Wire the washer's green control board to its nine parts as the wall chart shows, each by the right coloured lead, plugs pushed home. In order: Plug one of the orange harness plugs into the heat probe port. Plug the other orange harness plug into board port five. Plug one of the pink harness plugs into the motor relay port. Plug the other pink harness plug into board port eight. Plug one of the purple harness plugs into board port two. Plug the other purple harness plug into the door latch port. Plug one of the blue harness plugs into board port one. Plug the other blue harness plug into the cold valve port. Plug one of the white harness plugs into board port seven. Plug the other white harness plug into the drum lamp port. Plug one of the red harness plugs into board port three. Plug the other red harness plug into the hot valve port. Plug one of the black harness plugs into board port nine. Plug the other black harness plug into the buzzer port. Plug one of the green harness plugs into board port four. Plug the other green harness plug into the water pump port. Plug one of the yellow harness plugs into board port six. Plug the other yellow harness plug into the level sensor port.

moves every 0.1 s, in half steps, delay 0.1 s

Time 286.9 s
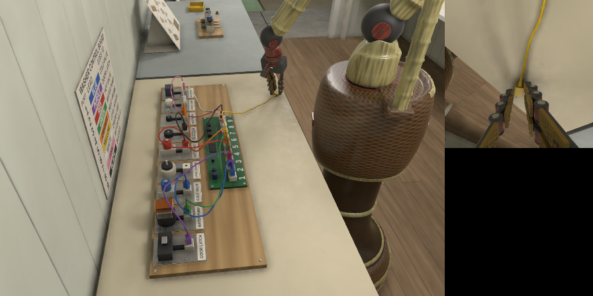C538 R558692598518594530413500550020e603543555

hold
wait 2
R502482500
R502466500502502500500
R498450500510508496500
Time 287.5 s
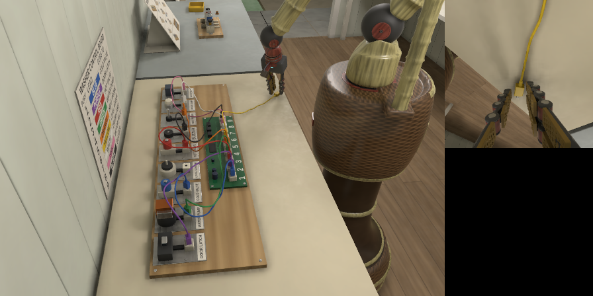C538 R558691598518594530413501549027e604542555

R498446498516514490500
R492462500522520485500
R492490498525520481500
R494508500521516483500
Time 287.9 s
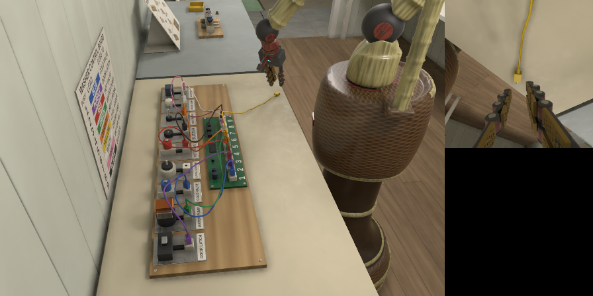C538 R557681598526589538418499557027e604541553

R498510500512510490500
R504506500506504496500
hold
hold
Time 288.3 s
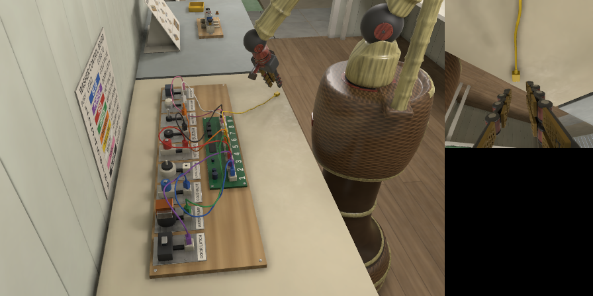C538 R555683598537582545423500564027e595546553

hold
R502504500498502500500
R504512500498504500500
R508524500500506500500
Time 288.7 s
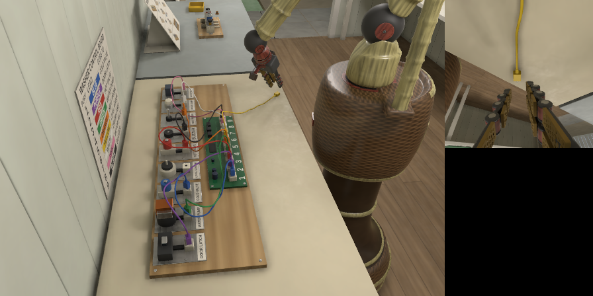C538 R556684598537582544423500564027e595546553

R508532500500508500500
R506532500
R504528500498504502500
R504518500
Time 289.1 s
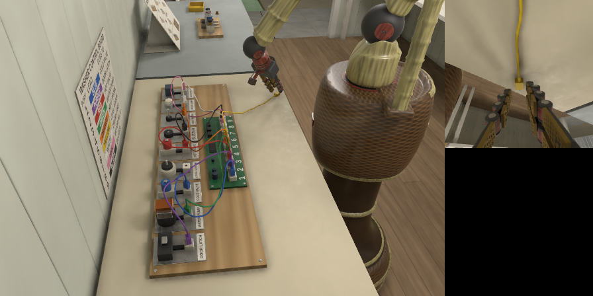C538 R557689597539582542426501567027e591550554

R504510500
hold
R502500500
R502500500500500500500
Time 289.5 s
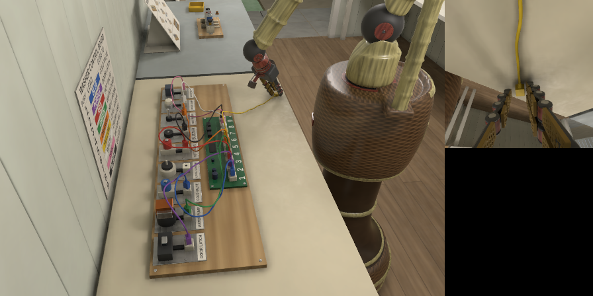C538 R557693597539582541427500568027e590552555

hold
R502500500500500500473
hold
hold
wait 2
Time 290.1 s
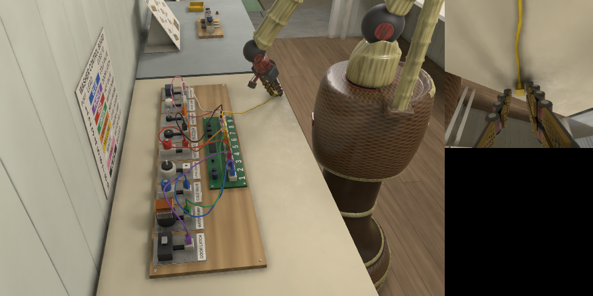C538 R557693597539582542427500569026e590552555

R504498500
hold
hold
hold
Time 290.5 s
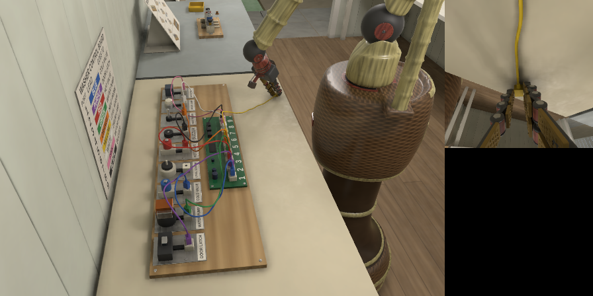C538 R557693597539582541427500569016e590552555

hold
R500484498
R498466496498500500500
R492440486492500504500
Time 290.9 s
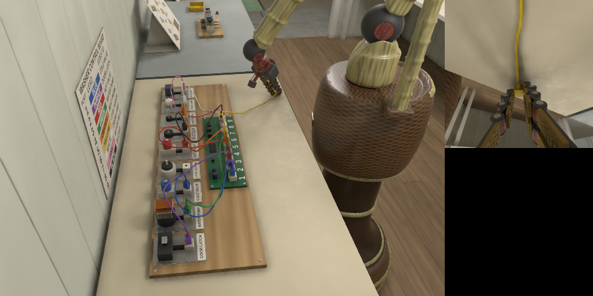C538 R557691597539582541427500568016e590551555

R485420474486502506500
R475406461478502507500
R467404451474500509500
R460406445470500511500
